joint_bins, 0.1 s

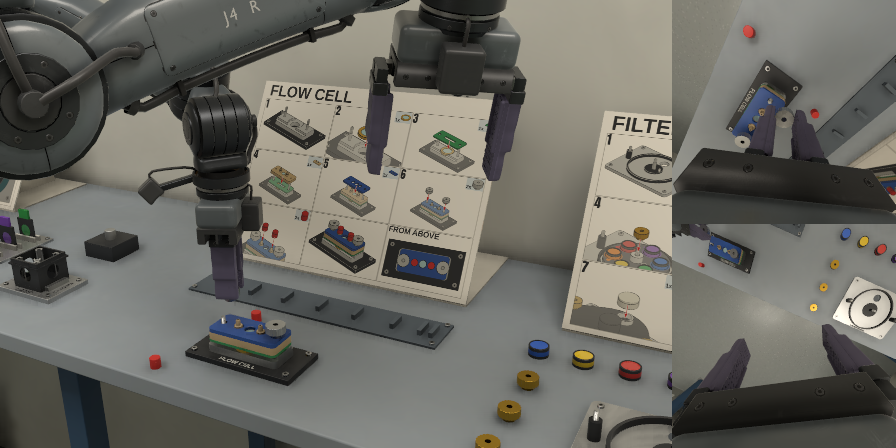R joints 1 1 -15 111 33 -115 88, 398 -149 321, -6 21 -98, 97 -22 -10, 94. L joints -5 27 -40 91 -42 -63 61, 254 164 85, -1 0 -100, 37 93 -1, 24. Torso joints 773. Base. Camera 124 -771 521, 26 90 -36, 96 -29 -3

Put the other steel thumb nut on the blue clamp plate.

128 128 128 128 128 128 128 255 124 126 128 127 141 128 137 53 128 128 128 128
